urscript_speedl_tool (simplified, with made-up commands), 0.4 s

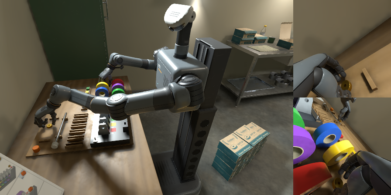R -291 639 1085, -1 100 -2, -77 -2 -64, 32, tips 17 23 124, 26 72 124, 6 71 124, -13 40 67. L -525 639 670, -2 100 -1, 95 2 30, 31, tips 17 -23 124, 26 -71 125, 6 -71 125, -13 -40 66. Base. Camera 673, 1 56 83, 100 -2 0

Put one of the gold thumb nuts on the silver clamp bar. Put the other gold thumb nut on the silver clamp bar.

right: speedl(in_tool([0.000, -0.003, 0.018, 0.00, -0.01, -0.01]), a=5)
right: rq_move(188)
right: set_thumb([0.000, -0.001, 0.000])
right: set_index([-0.001, -0.014, 0.000])
right: set_middle([0.000, -0.014, 0.000])
right: set_ring([0.000, 0.000, 0.000])
left: speedl(in_tool([0.000, 0.000, 0.018, 0.00, 0.00, 0.01]), a=5)
left: rq_move(208)
left: set_thumb([0.000, -0.014, 0.000])
left: set_index([-0.002, 0.017, 0.000])
left: set_middle([0.000, 0.019, 0.000])
left: set_ring([0.000, 0.000, 0.000])
set_base([0.000, 0.000, 0.000])
